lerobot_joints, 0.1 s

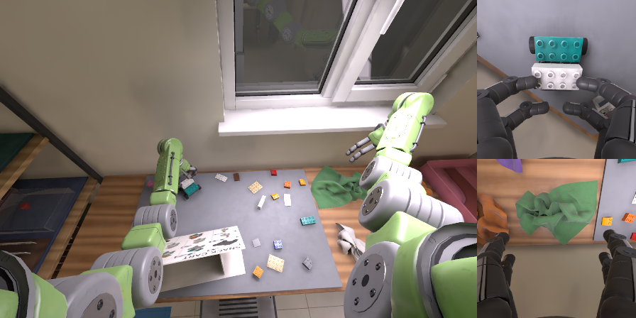R joints 39 71 -21 54 132 132 3, 565 -582 273, 0 0 -100, 0 100 0, 126, tips 18 -74 147, 18 74 147, -18 74 147, -18 -74 147. L joints 5 24 19 49 34 -108 -19, 604 245 84, 3 2 -100, -67 75 -1, 47, tips 18 32 131, 18 -31 131, -18 -17 127, -18 16 127. Torso joints 814. Base. Camera 110 -6 873, 61 -3 -79, -5 -100 0
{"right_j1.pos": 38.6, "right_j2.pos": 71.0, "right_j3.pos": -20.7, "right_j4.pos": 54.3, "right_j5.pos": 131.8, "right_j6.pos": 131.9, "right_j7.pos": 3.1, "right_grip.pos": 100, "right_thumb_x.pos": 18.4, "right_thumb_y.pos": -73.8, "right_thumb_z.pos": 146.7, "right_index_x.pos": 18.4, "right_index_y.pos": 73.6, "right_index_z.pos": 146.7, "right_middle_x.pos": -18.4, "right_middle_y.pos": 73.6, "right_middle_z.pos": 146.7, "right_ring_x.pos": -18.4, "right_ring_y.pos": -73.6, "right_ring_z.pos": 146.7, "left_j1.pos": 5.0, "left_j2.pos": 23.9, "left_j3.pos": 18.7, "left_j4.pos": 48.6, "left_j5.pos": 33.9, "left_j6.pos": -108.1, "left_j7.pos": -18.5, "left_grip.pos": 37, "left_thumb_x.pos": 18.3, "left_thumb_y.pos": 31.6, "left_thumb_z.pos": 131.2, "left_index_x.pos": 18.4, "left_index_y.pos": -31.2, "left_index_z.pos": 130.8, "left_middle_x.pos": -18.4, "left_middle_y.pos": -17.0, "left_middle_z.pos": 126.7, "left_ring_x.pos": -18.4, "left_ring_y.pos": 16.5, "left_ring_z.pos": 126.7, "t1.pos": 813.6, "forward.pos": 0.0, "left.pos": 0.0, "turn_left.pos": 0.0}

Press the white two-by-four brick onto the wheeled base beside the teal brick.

{"right_j1.pos": 38.6, "right_j2.pos": 71.0, "right_j3.pos": -20.7, "right_j4.pos": 54.3, "right_j5.pos": 131.8, "right_j6.pos": 131.9, "right_j7.pos": 3.1, "right_grip.pos": 100, "right_thumb_x.pos": 18.4, "right_thumb_y.pos": -73.8, "right_thumb_z.pos": 146.7, "right_index_x.pos": 18.4, "right_index_y.pos": 73.6, "right_index_z.pos": 146.7, "right_middle_x.pos": -18.4, "right_middle_y.pos": 73.6, "right_middle_z.pos": 146.7, "right_ring_x.pos": -18.4, "right_ring_y.pos": -73.6, "right_ring_z.pos": 146.7, "left_j1.pos": 5.0, "left_j2.pos": 24.7, "left_j3.pos": 17.2, "left_j4.pos": 47.6, "left_j5.pos": 32.7, "left_j6.pos": -105.6, "left_j7.pos": -19.7, "left_grip.pos": 26, "left_thumb_x.pos": 18.3, "left_thumb_y.pos": 23.6, "left_thumb_z.pos": 127.5, "left_index_x.pos": 18.4, "left_index_y.pos": -18.5, "left_index_z.pos": 126.1, "left_middle_x.pos": -18.4, "left_middle_y.pos": -17.2, "left_middle_z.pos": 126.6, "left_ring_x.pos": -18.4, "left_ring_y.pos": 17.2, "left_ring_z.pos": 126.7, "t1.pos": 813.6, "forward.pos": 0.0, "left.pos": 0.1, "turn_left.pos": 0.0}
